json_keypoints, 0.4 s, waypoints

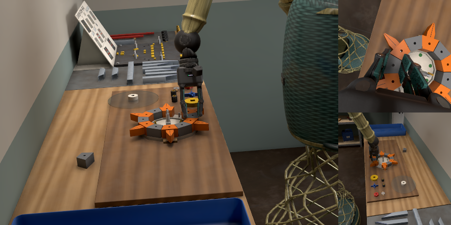R 507 117 74, -4 38 -92, 99 11 0, 34. Camera 440 1735 704, 8 -93 -36, -100 -6 -6
{"arm": {"points": [511.3, 71.3, 184.6, 479.8, 113.6, 73.5, 533.3, 119.7, 73.8]}}

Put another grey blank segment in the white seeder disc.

{"arm": {"points": [511.2, 71.4, 184.5, 472.4, 112.9, 73.3, 540.9, 120.7, 73.7]}}
